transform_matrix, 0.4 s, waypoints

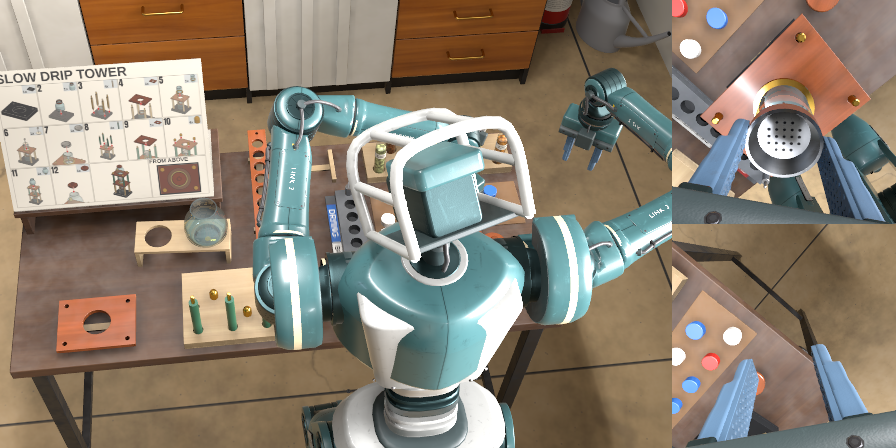R 439 -418 219, -1 0 -100, -58 -81 0, 44. L 324 -115 244, 0 -1 -100, -83 -56 1, 55. Base. Camera -739 278 1708, 58 -9 -81, -12 -99 3
right matrix: 0.815 -0.580 -0.006 0.439 -0.580 -0.815 0.000 -0.418 -0.004 0.003 -1.000 0.219; gripper: 0.044
left matrix: 0.560 -0.828 -0.003 0.324 -0.828 -0.560 -0.009 -0.115 0.006 0.008 -1.000 0.244; gripper: 0.055
base: 0.000 0.000 0.000

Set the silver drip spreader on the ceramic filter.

right matrix: 0.815 -0.580 -0.006 0.438 -0.580 -0.815 0.000 -0.418 -0.004 0.004 -1.000 0.220
left matrix: 0.560 -0.828 -0.001 0.324 -0.828 -0.560 -0.012 -0.115 0.010 0.008 -1.000 0.239; gripper: 0.045
